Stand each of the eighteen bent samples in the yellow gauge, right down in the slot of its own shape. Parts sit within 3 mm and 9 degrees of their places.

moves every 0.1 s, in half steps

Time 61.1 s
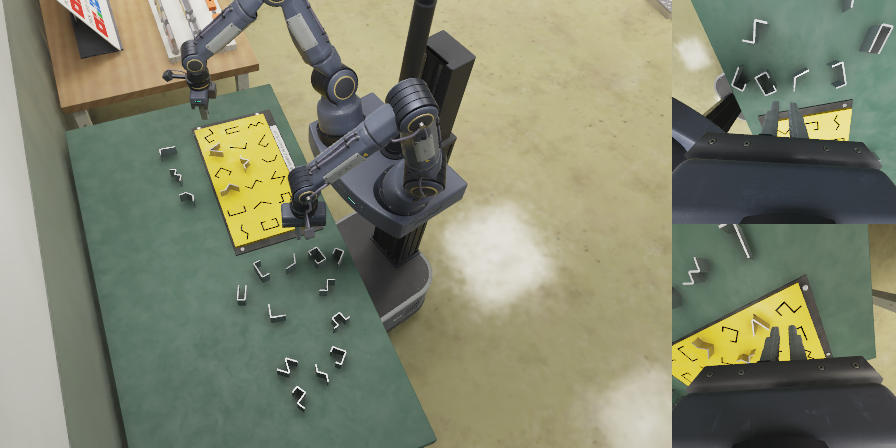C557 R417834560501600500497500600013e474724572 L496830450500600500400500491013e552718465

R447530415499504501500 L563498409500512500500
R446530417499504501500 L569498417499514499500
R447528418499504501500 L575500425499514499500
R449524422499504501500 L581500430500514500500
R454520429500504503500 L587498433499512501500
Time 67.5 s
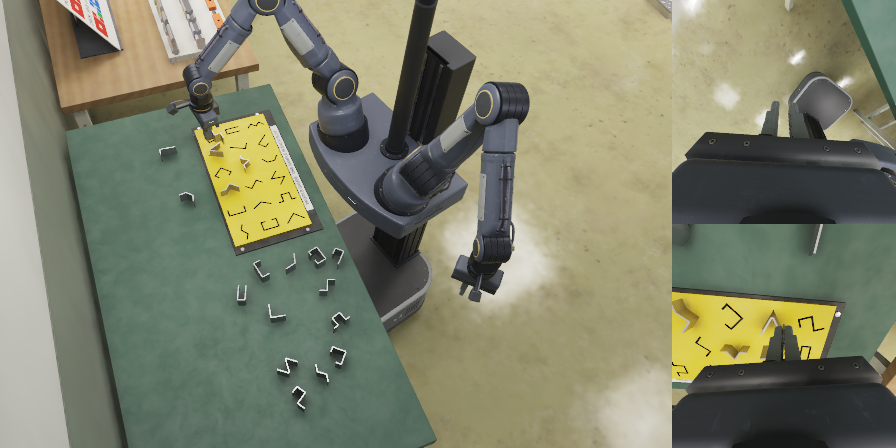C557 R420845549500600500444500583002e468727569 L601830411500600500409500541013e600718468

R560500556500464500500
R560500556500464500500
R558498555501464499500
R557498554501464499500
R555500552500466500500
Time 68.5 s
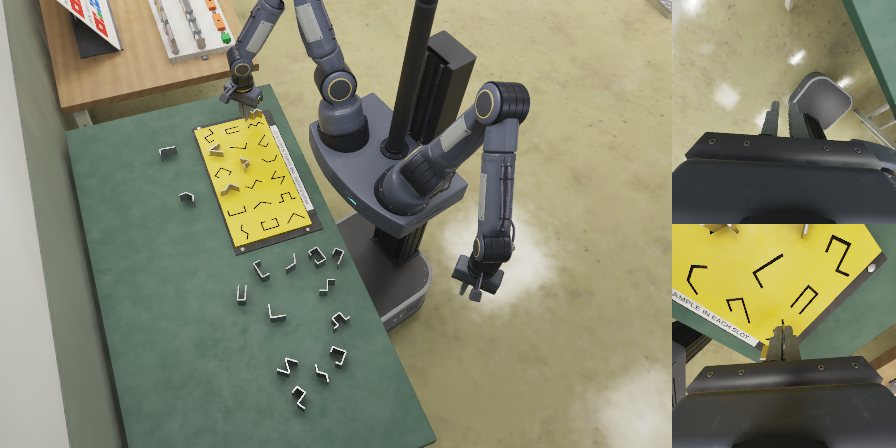C557 R446849573500600500409500541002e482722583 L601830411500600500409500541013e600718468

R506532508500496500500
R504524504
R501514501
hold
hold
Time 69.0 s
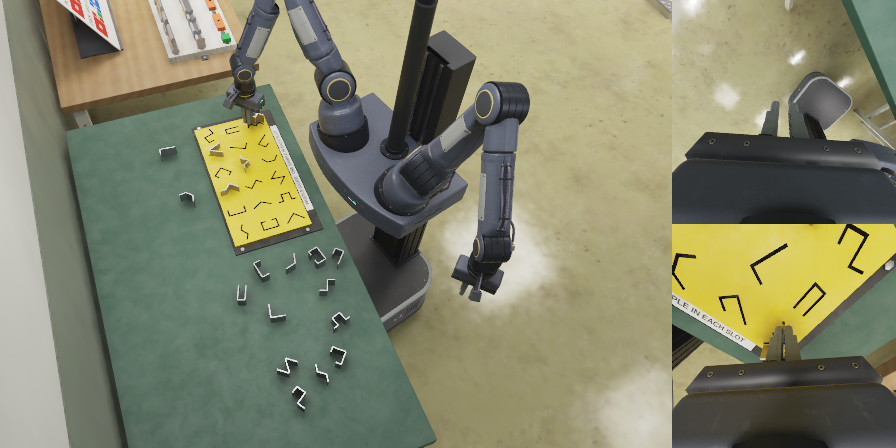C557 R447854574500600500408500539002e477724582 L601830411500600500409500541013e600718468

hold
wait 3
R501500501
R503504500
R503506500
R500508500
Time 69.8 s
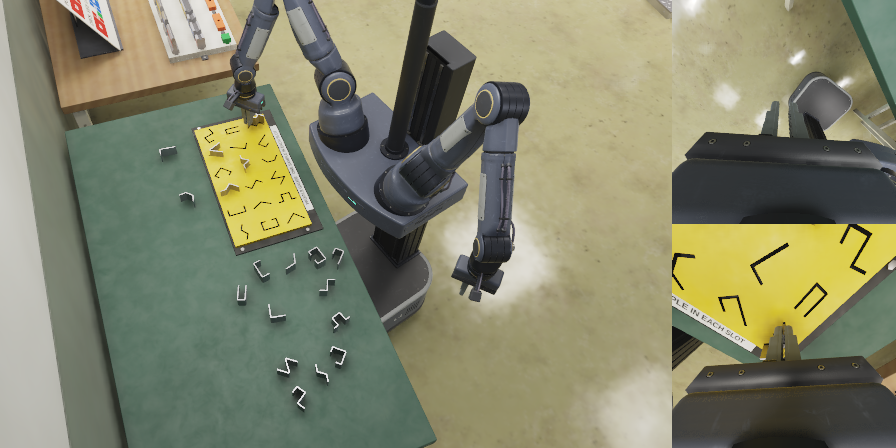C557 R447855573500600500408500539002e476724582 L601830411500600500409500541013e600718468

R500510500
R500510500
R501510501
R501510501
R501508501
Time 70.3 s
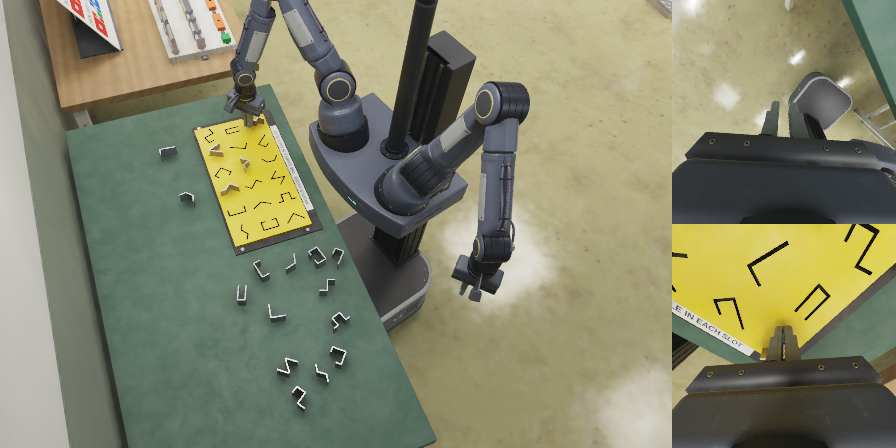C557 R447858573500600500408500539002e472726581 L601830411500600500409500541013e600718468

hold
hold
R500500500500500500511
hold
hold
hold
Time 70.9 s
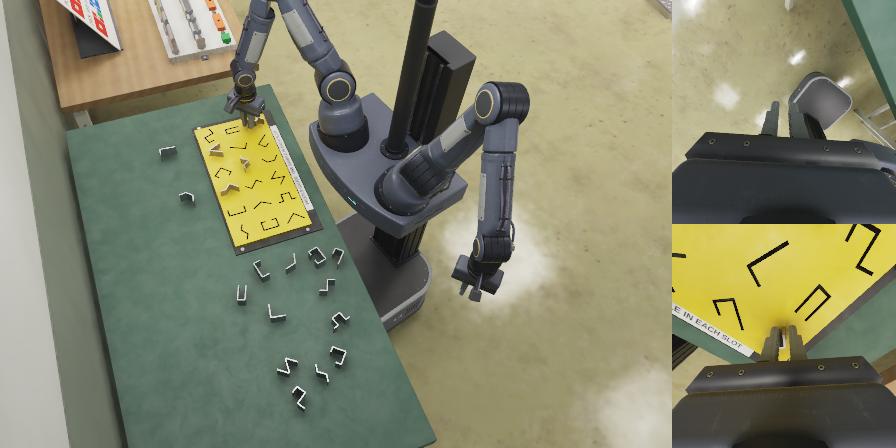C557 R447859573500600500408500539013e472726581 L601830411500600500409500541013e600718468

R501496501
R501488501
R500476500
R490462496500504500500
R477452490500510500500
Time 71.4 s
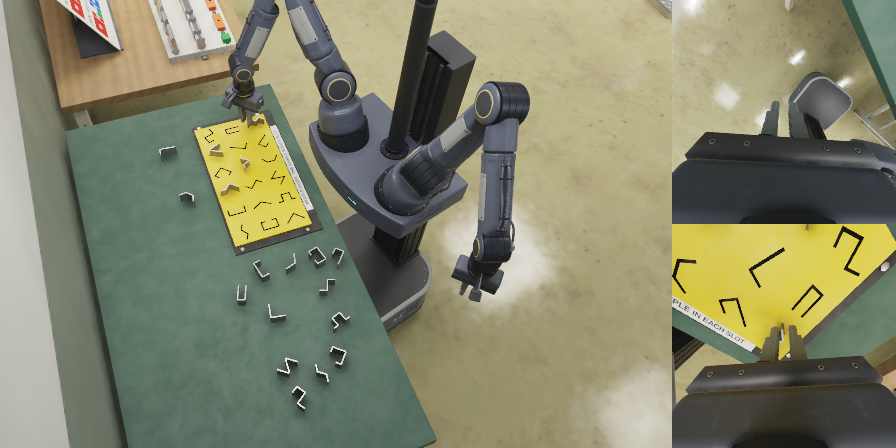C557 R445852573500600500409500541013e477724582 L601830411500600500409500541013e600718468

R455456478500518500500
R433468467500526500500
R418484459500530500500
R408494455500534500500
R404500454500536500500
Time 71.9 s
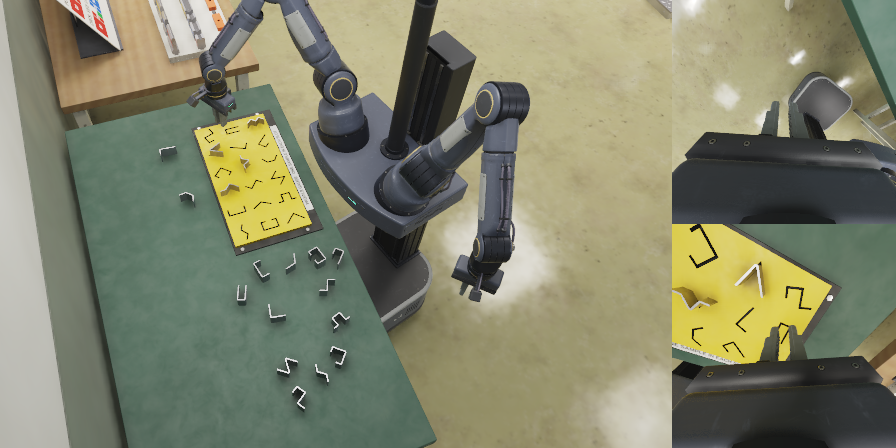C557 R427846564500600500421500562013e472725577 L601830411500600500409500541013e600718468

R406500456499536501500
R406498456499538501500
R407498454500538500500
R408500455500534500500
R417500461499532501500
